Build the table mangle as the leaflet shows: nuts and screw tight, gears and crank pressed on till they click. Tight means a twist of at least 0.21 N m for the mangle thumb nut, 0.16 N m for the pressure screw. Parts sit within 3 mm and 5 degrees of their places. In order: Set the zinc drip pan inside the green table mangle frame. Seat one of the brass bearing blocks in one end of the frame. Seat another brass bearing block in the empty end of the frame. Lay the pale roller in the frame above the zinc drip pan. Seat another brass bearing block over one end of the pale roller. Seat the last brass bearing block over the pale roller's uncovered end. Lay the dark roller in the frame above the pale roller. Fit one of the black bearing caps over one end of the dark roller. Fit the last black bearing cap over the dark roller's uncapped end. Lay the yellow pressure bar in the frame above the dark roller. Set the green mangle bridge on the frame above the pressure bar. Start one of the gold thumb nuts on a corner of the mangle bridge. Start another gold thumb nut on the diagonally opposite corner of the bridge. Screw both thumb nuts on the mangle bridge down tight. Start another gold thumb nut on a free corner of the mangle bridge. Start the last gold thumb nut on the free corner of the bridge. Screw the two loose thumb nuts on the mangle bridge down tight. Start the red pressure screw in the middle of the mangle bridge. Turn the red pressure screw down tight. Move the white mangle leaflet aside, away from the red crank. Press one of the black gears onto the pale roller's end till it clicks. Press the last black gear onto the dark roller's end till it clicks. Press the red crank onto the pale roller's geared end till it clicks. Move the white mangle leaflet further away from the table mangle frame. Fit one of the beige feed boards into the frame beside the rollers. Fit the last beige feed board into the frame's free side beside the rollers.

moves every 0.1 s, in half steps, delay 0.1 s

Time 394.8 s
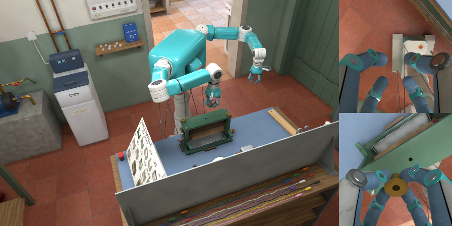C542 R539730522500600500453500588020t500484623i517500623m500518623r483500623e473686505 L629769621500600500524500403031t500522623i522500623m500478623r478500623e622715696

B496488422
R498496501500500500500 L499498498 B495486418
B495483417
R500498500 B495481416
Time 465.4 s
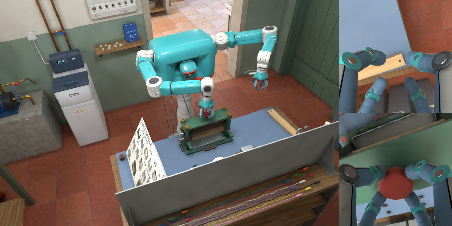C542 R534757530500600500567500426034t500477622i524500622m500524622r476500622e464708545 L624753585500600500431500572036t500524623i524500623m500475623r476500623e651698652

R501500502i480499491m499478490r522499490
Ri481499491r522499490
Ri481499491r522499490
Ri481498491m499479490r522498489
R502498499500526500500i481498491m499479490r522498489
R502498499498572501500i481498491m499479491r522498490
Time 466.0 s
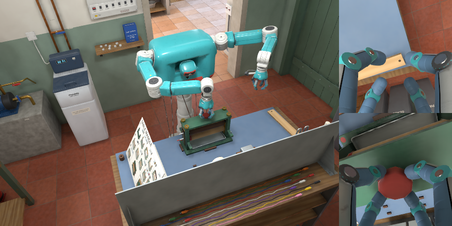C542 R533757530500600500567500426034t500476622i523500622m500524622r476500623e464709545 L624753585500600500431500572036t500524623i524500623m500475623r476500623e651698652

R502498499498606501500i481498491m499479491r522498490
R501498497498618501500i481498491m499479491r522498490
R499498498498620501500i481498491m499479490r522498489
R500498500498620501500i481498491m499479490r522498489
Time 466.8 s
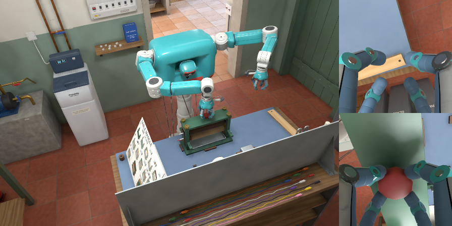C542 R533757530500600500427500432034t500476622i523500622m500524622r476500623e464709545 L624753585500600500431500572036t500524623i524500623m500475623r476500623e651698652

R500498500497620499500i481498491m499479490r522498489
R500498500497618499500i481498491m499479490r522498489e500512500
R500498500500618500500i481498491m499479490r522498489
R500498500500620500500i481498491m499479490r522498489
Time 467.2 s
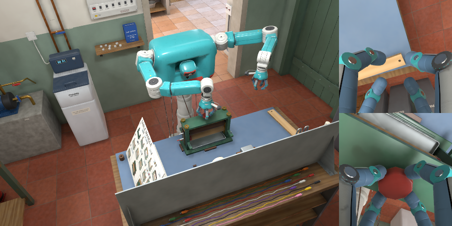C542 R533757530500600500401500513034t500477622i523500622m500524622r476500623e464710545 L624753585500600500431500572036t500524623i524500623m500475623r476500623e651698652

R500498500498620501500i481498491m499479490r522498489
R502498499498618501500i481498491m499479490r522498489
R502498499498618501500i481497491m499479490r522498489
R502498499498620501500i480497490m499478490r522497489
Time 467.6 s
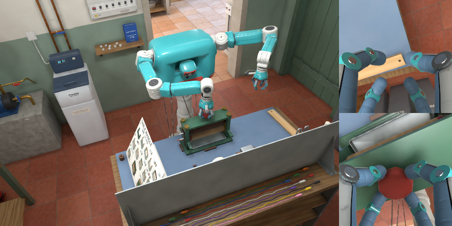C542 R533758530500600500447500585034t500477622i523500622m500524622r476500622e464711545 L624753585500600500431500572036t500524623i524500623m500475623r476500623e651698652

R503498501498620501500i480497490m499478490r522497489
R502498499497618499500i480497490m499478490r522497489
R502496499497618499500i480497490m499479490r521497490
R502496499498618501500i480497490m499479490r521497490e505514502
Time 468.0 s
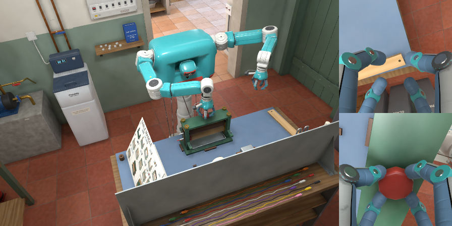C542 R533758530500600500531500595034t500477622i524500622m500524622r476500622e464712545 L624753585500600500431500572036t500524623i524500623m500475623r476500623e651698652

R502498499498618501500t500508497i489499496m499489496r511499496
R502498499497620499500t500501500i499500500m500500501r501500500
R502498499499568498500t500499500i501500500m500501500r499500500
R502498499500472500500t500498500i502500500m500503500r497500500
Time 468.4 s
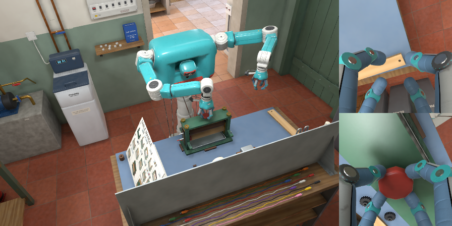C542 R533758530500600500593500536035t500476623i525500622m500525622r476500623e464715545 L624753585500600500431500572036t500524623i524500623m500475623r476500623e651698652

R502498499500404500500t500497500i503500500m500504500r496500500
R501498502500382500500m500503500
R499498503502382499500t500498499
R499498503502382499500
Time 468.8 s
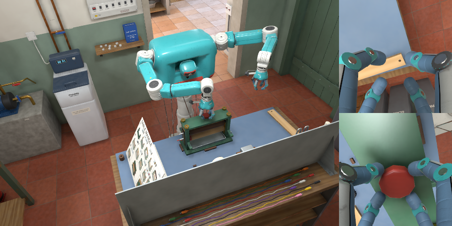C542 R534758530500600500566500575042t500473623i529500623m500528622r472500623e464713545 L624753585500600500431500572036t500524623i524500623m500475623r476500623e651698652

R498496501500380500500t500499500m500501500r499500500
R498496501500380500500t500498501i501500500m500501500r498500500
R499498503500380500500t500498501i502500500m500502500
R501498502502380499500
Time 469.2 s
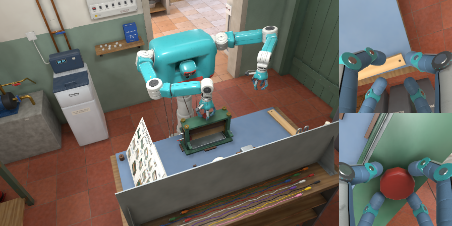C542 R534758530500600500483500599045t500471622i529500622m500529623r471500623e464712545 L624753585500600500431500572036t500524623i524500623m500475623r476500623e651698652

R501498502502380499500t500499500
R499498503502380499500r499500500
R499496503500380500500t500499500
R499496503500380500500
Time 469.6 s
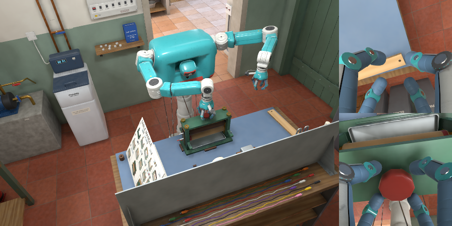C542 R534758530500600501419500559048t500470623i530500622m500531623r469500623e464710545 L624753585500600500431500572036t500524623i524500623m500475623r476500623e651698652

R501498502502382499500e498502501
R501498502502382499500 Le500498500
R499498503502380499500
R499496503502380499500
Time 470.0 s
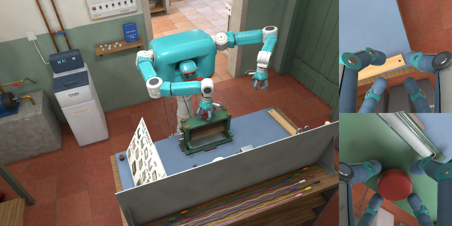C542 R534758530500600500407500464048t500469623i531500622m500531623r469500623e464710545 L624753585500600501431500572036t500524623i524500623m500475623r476500623e651698652

R499498503502380499500
R500498500502380499500
R498498501500382500500
R499498503500382500500e500504500
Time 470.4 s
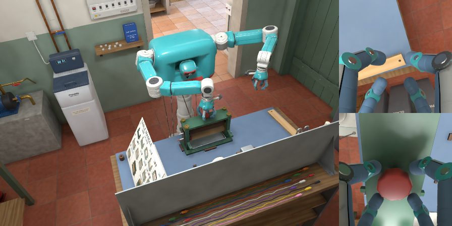C542 R534758530500600500469500405048t500469623i531500622m500531623r469500623e464709545 L624753585500600500431500572036t500524623i524500623m500475623r476500623e651698652

R499496503502380499500
R501498502502380499500
R500498500502380499500t500504500i493500500m500493500r508500500
R499498503502380499500i491500500m500491500r509500500
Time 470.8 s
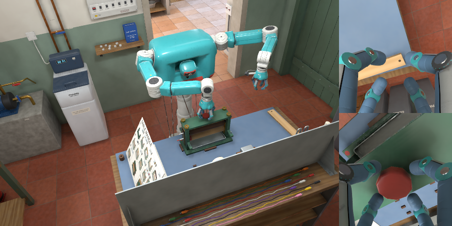C542 R534758530500600500554500416048t500469623i531500622m500531623r469500623e464709545 L624753585500600500431500572036t500524623i524500623m500475623r476500623e651698652

R499496503500408500500t500505500i496500500m500496500r505500500
R499496503500454500500t500505500i501500500m500496500r505500500
Rt500503499i495500498m500496499r505500498
Rt500508496i485500494m500487495r514500494
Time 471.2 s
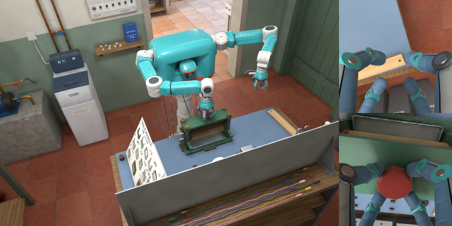C542 R534758530500600500594500465039t500473623i527500623m500525623r474500623e464708545 L624753585500600500431500572036t500524623i524500623m500475623r476500623e651698652

Rt500511495i480500492m500483493r518500492
R501498502500528500500i482500493
R499498503498574501500t500511496i481500493m500483493r518500493
R499498503498606501500t500510496i483500493m500485493r517500493
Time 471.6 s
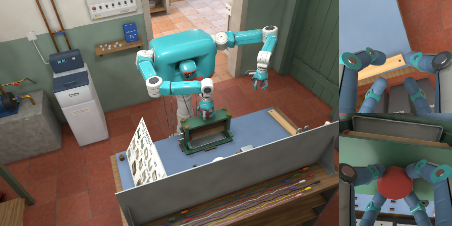C542 R534758530500600500591500458035t500474622i525500622m500523622r476500623e464708545 L624753585500600500431500572036t500524623i524500623m500475623r476500623e651698652

R499498503498618501500
R499498503498620501500e498510501
R501498502498620501500
R501496502498620501500
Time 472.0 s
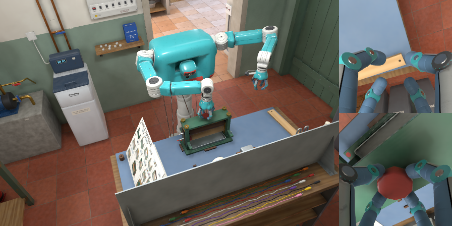C542 R533758530500600500531500405035t500474622i525500622m500523622r476500623e464709545 L624753585500600500431500572036t500524623i524500623m500475623r476500623e651698652

R501496502497620499500t500511496i481500492m500483492r519500491
R501498502497620499500t500513495i479500491m500480491r522500490
R501498502498620501500t500515494i477500489m500478489r524500488
R503496501498618501500
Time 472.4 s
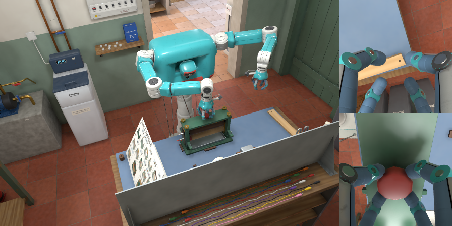C542 R533758530500600500445500416035t500475622i524500622m500523622r476500623e464710544 L624753585500600500431500572036t500524623i524500623m500475623r476500623e651698652

R503496501498620501500
R503498501498620501500t500514494
R503496501498620501500e503508501
R503496501498620501500
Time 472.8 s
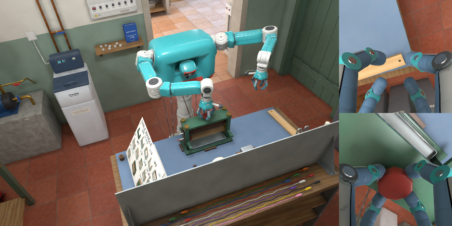C542 R533758530500600501401500489035t500475622i524500622m500523622r476500623e464710545 L624753585500600500431500572036t500524623i524500623m500475623r476500623e651698652

R502496499497620499500
R502496499498620501500
R502496499498620501500
R502496499498620501500
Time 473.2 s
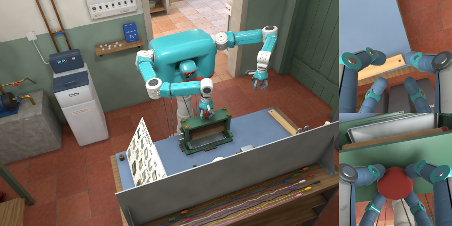C542 R533758530500600501429500570035t500475622i524500622m500523622r476500623e464711545 L624753585500600500431500572036t500524623i524500623m500475623r476500623e651698652

R502496499498620501500e501512502
R502496499498620501500
R501496497498620501500
R499496498498620501500
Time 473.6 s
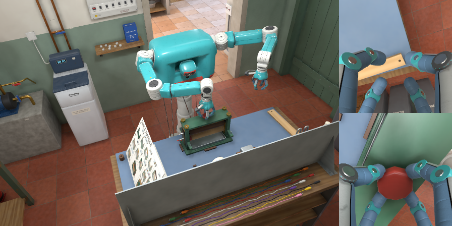C542 R533758530500600500509500600035t500475622i525500622m500523622r477500623e464713545 L624753585500600500431500572036t500524623i524500623m500475623r476500623e651698652

R499496498498620501500
R500496500498620501500t500507497i487501495m500488495r512501495
R500496500498620501500t500501500i499500500m500500501r501500500
R500496500500566500500t500499500i501500500m500502500r499500500
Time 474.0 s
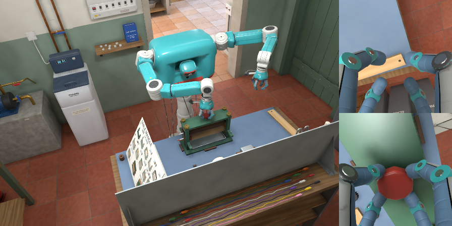C542 R534758530500600500583500556035t500475622i525500622m500523622r476500623e464714545 L624753585500600500431500572036t500524623i524500623m500475623r476500623e651698652

R498496501500472500500t500498500i502500500m500503500r498500500
R498498501502406499500t500497500i503500500m500503500r497500500
R498498501502384499500m500503500
R498498501500382500500t500499500r498500500
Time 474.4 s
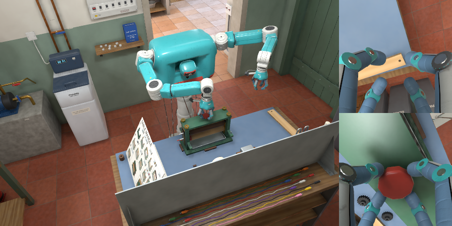C542 R534758530500600500581500559041t500472623i528500623m500526623r474500623e464714545 L624753585500600500431500572036t500524623i524500623m500475623r476500623e651698652

R499496503500380500500
R501496502502380499500t500499500i501500500m500502500r497500500
R501498502502380499500i502500500m500502500
R499498503502380499500t500498500m500502500r497500500e500500500
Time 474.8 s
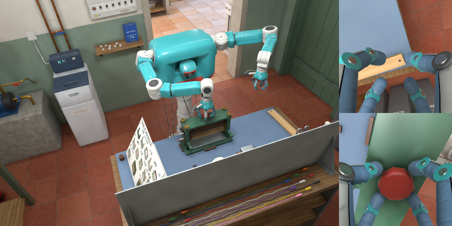C542 R534758530500600500506500600044t500471623i529500623m500529623r472500623e464712545 L624753585500600500431500572036t500524623i524500623m500475623r476500623e651698652

R499498503500380500500m500502500
R499498503500382500500
R499496503502382499500
R499496503502380499500
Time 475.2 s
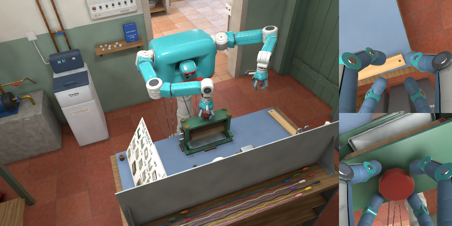C542 R534758530500600500426500568048t500469623i531500623m500531623r469500623e464711545 L624753585500600500431500572036t500524623i524500623m500475623r476500623e651698652

R500496500502380499500
R501498502502380499500
R501498502502380499500
R499498503501380497500
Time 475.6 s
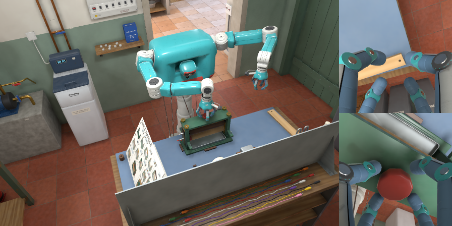C542 R534758530499600500401500486048t500469623i531500623m500531623r469500623e464710545 L624753585500600500431500572036t500524623i524500623m500475623r476500623e651698652

R498496501501382497500
R499496503500382500500
R501496502500380500500
R501498502502380499500e498504501
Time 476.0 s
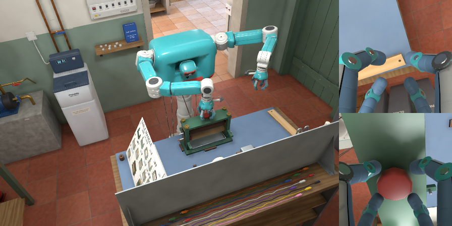C542 R533758530500600500448500415048t500469623i531500623m500531623r469500623e464709545 L624753585500600500431500572036t500524623i524500623m500475623r476500623e651698652

R498498501502380499500
R498498501500380500500
R499498503500382500500
R499498503502382499500t500507500i495500500m500495500r505500500
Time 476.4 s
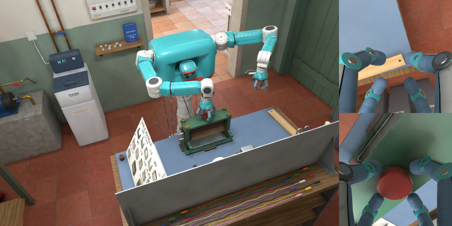C542 R533758530500600500534500406048t500469623i531500623m500531623r469500623e464709544 L624753585500600500431500572036t500524623i524500623m500475623r476500623e651698652

R499496503502380499500t500509500
R501496502500406500500t500504500
R501498502500454500500t500499500i495500500m500495500r505500500
Rt500498500i495500500m500495500r505500500
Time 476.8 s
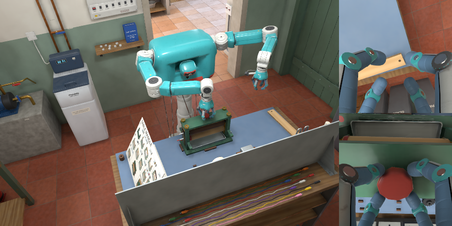C542 R533758530500600500592500460039t500474623i527500623m500527623r473500623e464708544 L624753585500600500431500572036t500524623i524500623m500475623r476500623e651698652

Ri498500500r502500500
Rt500507498i491500497m500492497r509500497
R498498501500526500500t500514495i482500492m500484492r518500492
R498498501498574501500t500519492i475500487m500477487r525500487
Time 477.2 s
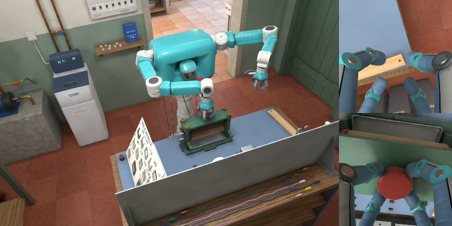C542 R534758530500600500594500465038t500473623i526500624m500524623r475500623e464708544 L624753585500600500431500572036t500524623i524500623m500475623r476500623e651698652

R498496501498608501500t500517493r524500488
R499496503498618501500m500478489e498506501
R499496503498620501500
R499496503498620501500
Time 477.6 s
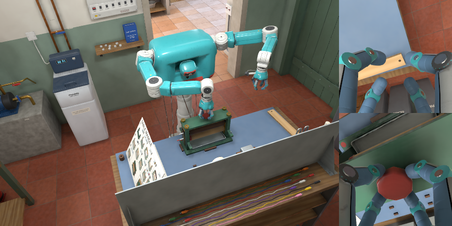C542 R533759530500600500550500414035t500475623i524500623m500523622r476500623e464709544 L624753585500600500431500572036t500524623i524500623m500475623r476500623e651698652

R499496503498618501500
R499496503497618499500
R501496502497620499500
R501496502498620501500e503510501
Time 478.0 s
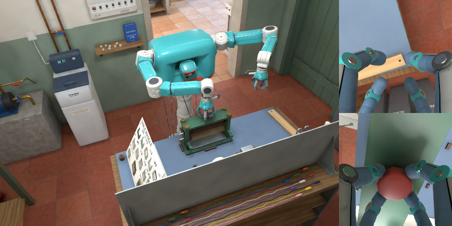C542 R533759530500600500466500406035t500475623i524500622m500523622r476500623e464709544 L624753585500600500431500572036t500524623i524500623m500475623r476500623e651698652

R501496502498620501500
R501496502498620501500
R501496502498620501500
R501496502498620501500
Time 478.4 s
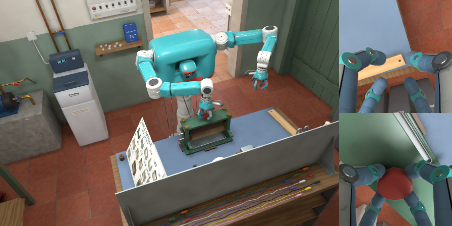C542 R533759530500600500405500468035t500475623i524500622m500523622r476500623e464711545 L624753585500600500431500572036t500524623i524500623m500475623r476500623e651698652

R503496501498618501500
R503496501498618501500
R502496499498620501500t500516493i477501489r523501489
R502496499498620501500
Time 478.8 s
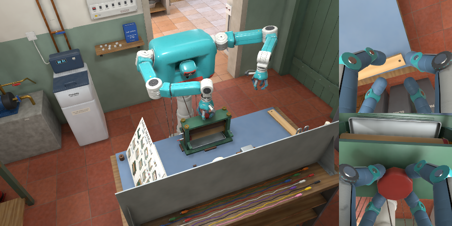C542 R533759530500600501415500552035t500475623i524500622m500523622r476500623e464711545 L624753585500600500431500572036t500524623i524500623m500475623r476500623e651698652

R502496499498620501500i477501489r523501489
R500496500498620501500i477501489r523501489e504508501
R500496500498620501500i477501489r523501489
R500496500498620501500i477501489r523501489
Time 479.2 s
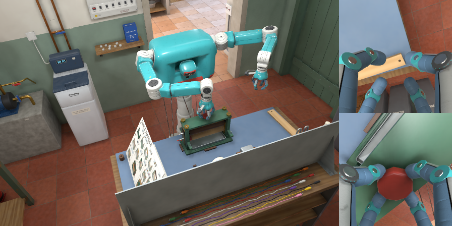C542 R533759530501600500487500599035t500475623i524500623m500523622r476500623e464712545 L624753585500600500431500572036t500524623i524500623m500475623r476500623e651698652

R500496500500620500500i477502489r523502489
R499496498500620500500i477502489r523502489
R500496500500620500500t500508497i488501495m500488495r512501495
R500496500498620501500t500499500i499500500m500499500r500500501
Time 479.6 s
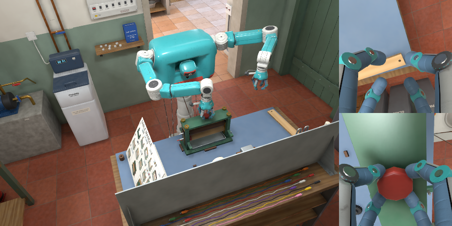C542 R533759530501600500569500573035t500475623i524500623m500523622r476500623e464714545 L624753585500600500431500572036t500524623i524500623m500475623r476500623e651698652

R498496501500566500500t500499500i501500500m500501500r499500500
R498496501500472500500t500498500i502500500m500503500r497500500e500504500
R498498501501406502500t500497500i503500500m500503500r497500500
R498498501501384502500t500497500i503500500m500503500r496500500
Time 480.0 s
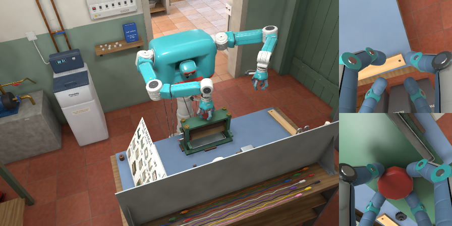C542 R533759530501600500591500541039t500473623i527500623m500526623r474500623e464714545 L624753585500600500431500572036t500524623i524500623m500475623r476500623e651698652

R501496502502380499500
R499498503502380499500i502500500m500502500
R499498503502380499500m500502500r498500500
R499496503502380499500t500499500i501500500m500502500
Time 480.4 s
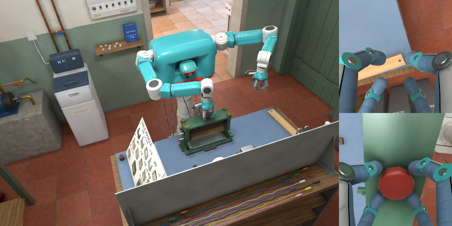C542 R533759530500600500527500596045t500470623i529500623m500528623r471500623e464713545 L624753585500600500431500572036t500524623i524500623m500475623r476500623e651698652

R501496502502382499500i501500500m500502500
R501498502500382500500
R499498503499380498500
R498498501502380499500
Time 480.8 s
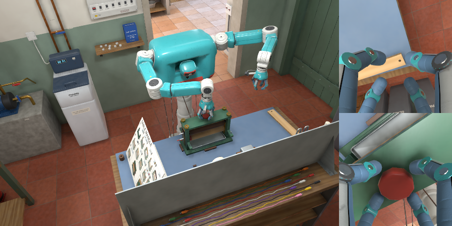C542 R534759530500600500443500582048t500469623i531500623m500531623r469500623e464711545 L624753585500600500431500572036t500524623i524500623m500475623r476500623e651698652

R498496501502380499500
R501496502502380499500
R501496502502380499500e503504501
R499498503502380499500
